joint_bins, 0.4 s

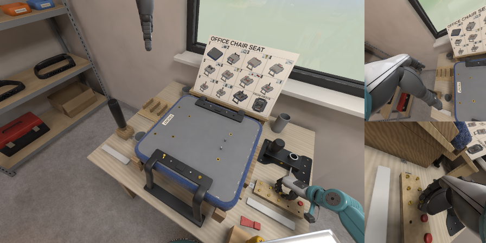R joints -25 33 15 86 67 -36 -44, 283 -464 36, 0 0 -100, 98 18 0, 7, tips 15 35 124, 24 58 125, 7 56 125. L joints 125 9 -99 73 87 -78 64, 561 14 590, 0 0 -100, -100 0 0, 96, tips 15 12 123, 21 -106 124, 4 -106 125. Torso joints 392. Base. Camera 120 -11 746, 66 -9 -75, -14 -99 0

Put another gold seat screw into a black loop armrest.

128 128 128 128 128 128 128 4 128 129 128 128 128 127 127 127 127 128 128 128 128 128 128 128 255 128 128 128 128 128 128 128 128 128 128 128 128 128
